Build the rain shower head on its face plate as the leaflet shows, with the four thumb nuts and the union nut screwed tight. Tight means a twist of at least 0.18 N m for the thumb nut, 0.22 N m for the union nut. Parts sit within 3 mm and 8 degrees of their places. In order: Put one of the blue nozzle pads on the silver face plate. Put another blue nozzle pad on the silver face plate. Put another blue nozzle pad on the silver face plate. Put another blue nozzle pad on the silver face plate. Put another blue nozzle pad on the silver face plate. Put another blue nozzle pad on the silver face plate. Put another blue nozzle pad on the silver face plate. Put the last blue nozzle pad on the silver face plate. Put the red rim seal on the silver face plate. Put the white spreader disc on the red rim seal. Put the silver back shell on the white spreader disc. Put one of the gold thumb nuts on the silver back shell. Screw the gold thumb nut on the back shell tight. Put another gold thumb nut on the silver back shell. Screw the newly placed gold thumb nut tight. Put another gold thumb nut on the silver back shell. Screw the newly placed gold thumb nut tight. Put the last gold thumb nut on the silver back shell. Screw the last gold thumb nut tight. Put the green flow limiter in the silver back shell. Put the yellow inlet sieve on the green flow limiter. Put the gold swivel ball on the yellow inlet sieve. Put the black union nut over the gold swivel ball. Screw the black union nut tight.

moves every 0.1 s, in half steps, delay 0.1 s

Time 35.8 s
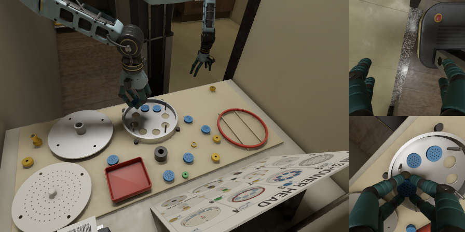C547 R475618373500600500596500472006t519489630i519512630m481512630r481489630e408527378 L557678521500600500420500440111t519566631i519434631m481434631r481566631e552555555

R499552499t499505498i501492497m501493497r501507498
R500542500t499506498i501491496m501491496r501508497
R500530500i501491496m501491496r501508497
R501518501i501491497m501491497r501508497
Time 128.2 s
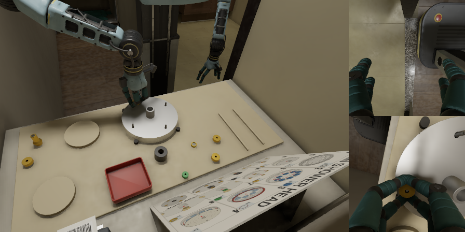C547 R474624381500600500560500420000t519496630i519502630m481506630r481494630e405537381 L568678502500600500409500458111t519566631i519434631m481434631r481566631e570555537

R497500500499648499500
R497500500500648500500e499504504
R499498501500648500500
R499498501500646500500
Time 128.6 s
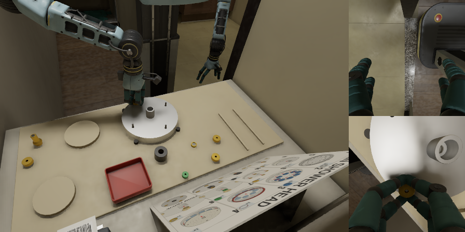C547 R474624380500600500476500403000t519495630i519502630m481506630r481494630e404539382 L568678502500600500409500458111t519566631i519434631m481434631r481566631e570555537

R499498501500638500500r500511495
R499498501500598500500t500503498i500495497m500493497r500506497
Rt500496500i500505500m500501500r500498500
Rt499492501i500512501m500507501r500493501
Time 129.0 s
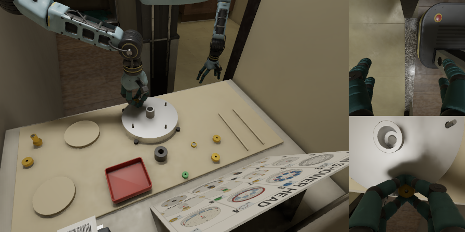C547 R474624380500600500413500450000t519495630i519502630m481506630r481494630e404540383 L567678502500600500409500458111t519566631i519434631m481434631r481566631e570555536

Rt499491501i500513502m500508501r500492501
Rt499493501i500512502r500493501
R500498500t500497500r500495500
Ri500501500r500499500
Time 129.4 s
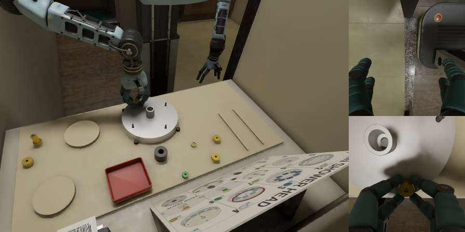C547 R474624380500600500410500456011t518486631i519513631m481513631r481487631e404540383 L567678502500600500409500458111t519566631i519434631m481434631r481566631e570555536

R500498500500492500500t500501500
R500500500500452500500
R500500500500404500500t500501500
R500500500500370500500e502488491
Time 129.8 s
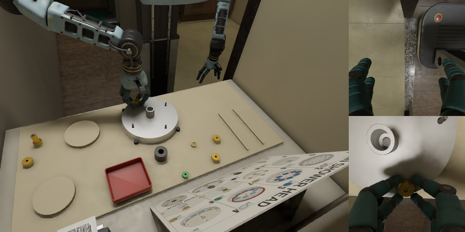C547 R474624380500600500414500449013t518486631i519515631m481514631r481485631e404540383 L567678502500600500409500458111t519566631i519434631m481434631r481566631e570555536

R501500501500358500500
R501500501500354500500
R500500500500354500500
R499498501500354500500
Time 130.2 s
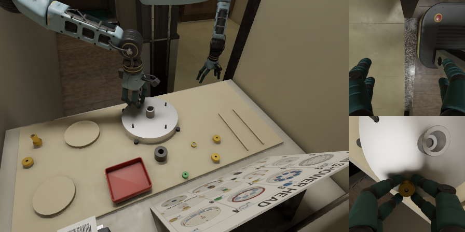C547 R474624380500600500477500403012t518486631i519515631m481514631r481486631e404538382 L567678502500600500409500458111t519566631i519434631m481434631r481566631e570555536

R499498501500354500500
R500500500500354500500e504490493
R500500500500354500500
R500500500499354501500
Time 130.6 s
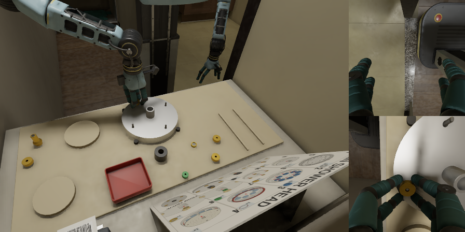C547 R474624381500600500561500421012t518486631i519515631m481514631r481486631e405537381 L567678502500600500409500458111t519566631i519434631m481434631r481566631e570555537

R500500500499352501500
R500500500499352501500e505490491
R500500500500354500500
R500498500501354501500
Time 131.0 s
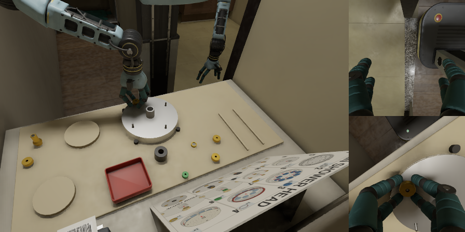C547 R474624380500600500600500497012t518486631i519515631m481514631r481486631e405536380 L567678502500600500409500458111t519566631i519434631m481434631r481566631e570555536

R500498500501354501500
R500500500499354501500e509488490
R501500501500354500500
R500500500499354501500
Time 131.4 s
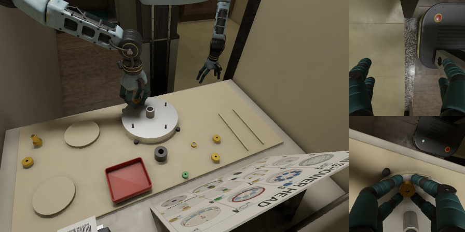C547 R474624380500600500566500575012t518486631i519515631m481514631r481486631e406534379 L567678502500600500409500458111t519566631i519434631m481434631r481566631e570555536

R500500500500354500500
R500500500500354500500
R500500503500352500500
R500498500499352501500e508484488
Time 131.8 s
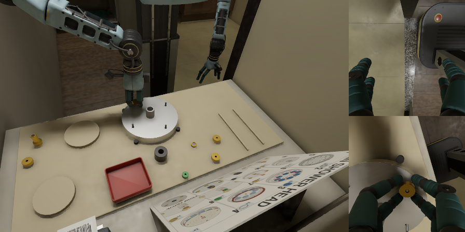C547 R474624380500600500484500599012t518486631i519515631m481514631r481486631e407532377 L567678502500600500409500458111t519566631i519434631m481434631r481566631e570555536

R500498500499354501500t500505500i500494500m500494500r500505500
R500498500500354500500
R501500501500362500500t500505500i500494500m500494500r500505500
R499502501500402500500t500505500i500494500r500501500
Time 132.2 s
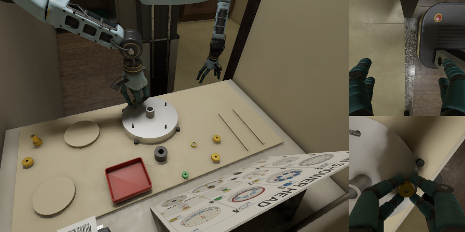C547 R474624380500600500414500550005t518490631i519511631m481511632r481489631e409530376 L567678502500600500409500458111t519566631i519434631m481434631r481566631e570555536

R500502500500458500500t500501499i500498499m500498499r500502499
R499502501500532500500t500503498i500494497m500493497r500507497
R500500500500592500500t500506497i500490495m500489495r500512495e497506503
R500500500500630500500t500508497i500488494m500487494r500513495
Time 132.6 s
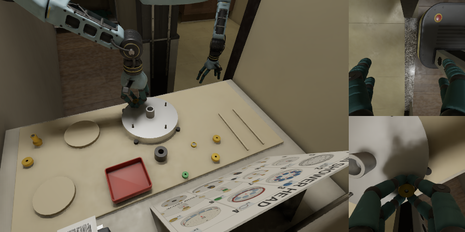C547 R474624380500600500401500517000t518493630i519507631m481507631r481491631e409530375 L567678502500600500409500458111t519566631i519434631m481434631r481566631e570555536

R500500500500644500500t500507497r500511495
R500500500500646500500t500507497
R500500500500646500500i500489495r500511495
R499498499500648500500e493508507
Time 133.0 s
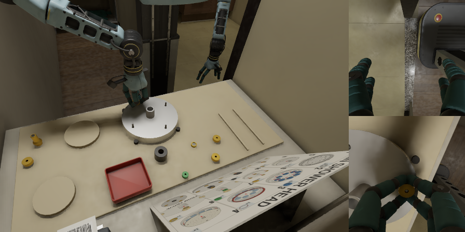C547 R474624381500600500444500583000t519494630i519506630m481506630r481493630e408532376 L567678502500600500409500458111t519566631i519434631m481434631r481566631e570555537

R499498499500648500500
R499498499500648500500
R499500501500646500500
R499500501500646500500
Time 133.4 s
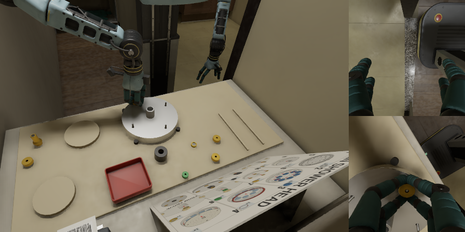C547 R474624380500600500529500596000t519494630i519506630m481506631r481494630e407533378 L568678502500600500409500458111t519566631i519434631m481434631r481566631e570555537

R499500501500646500500
R497498500500646500500e495504506
R497498500500646500500
R500498500499648499500
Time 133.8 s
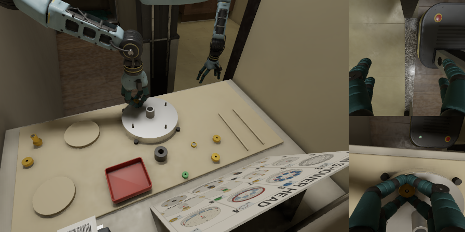C547 R474624380500600500592500538000t519494630i519505630m481506631r481494630e406535379 L567678502500600500409500458111t519566631i519434631m481434631r481566631e570555536

R500500500499648499500
R500500500499648499500
R499500499501646499500e495504506
R499498499501646499500
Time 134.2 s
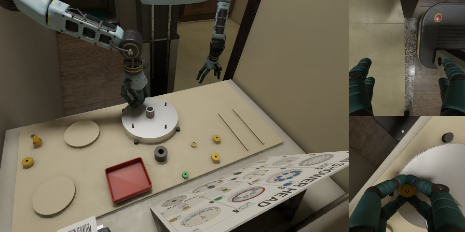C547 R474624381500600500588500453000t519494630i519505630m481506631r481494630e405537380 L567678502500600500409500458111t519566631i519434631m481434631r481566631e570555536

R499498499501646499500
R499500499500646500500
R499500499500646500500
R499498501500648500500e496504504
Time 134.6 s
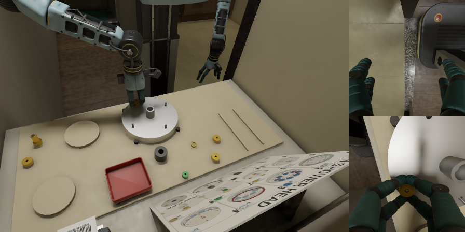C547 R474624380500600500520500402000t519494630i519505630m481506631r481494630e405538382 L568678502500600500409500458111t519566631i519434631m481434631r481566631e570555536

R499498501500648500500
R499500501500648500500
R499498501500638500500
R499498501500598500500t500504498i500494497m500493496r500506497
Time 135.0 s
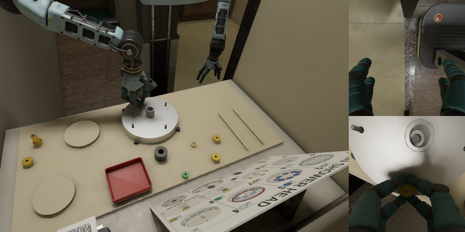C547 R474624380500600500436500423000t519494630i519505630m481506631r481494630e404539382 L568678502500600500409500458111t519566631i519434631m481434631r481566631e570555536

Rt500497500i500502500m500501499r500498500
R500496500t500493501i500508501m500507500r500493501
Ri500509501m500508501r500493501
R500498500t500495501i500509501r500493501
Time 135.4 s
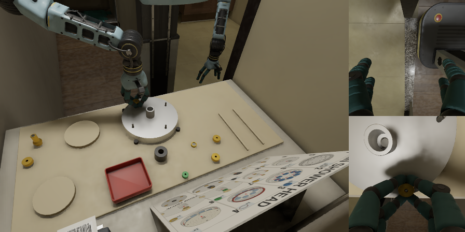C547 R474624380500600500410500456001t519490630i519507630m481508630r481492630e404540383 L567678502500600500409500458111t519566631i519434631m481434631r481566631e570555536

Ri500504500
Rt500499500i500501500r500498500
hold
Rr500501500
R501500501
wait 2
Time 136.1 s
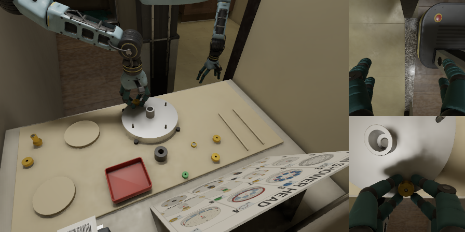C547 R474624380500600500410500456013t519486631i519514631m481514631r481486631e404540383 L567678502500600500409500458111t519566631i519434631m481434631r481566631e570555536

hold
R501500501500452500500
R501498501500402500500
R500498500500366500500e505490491
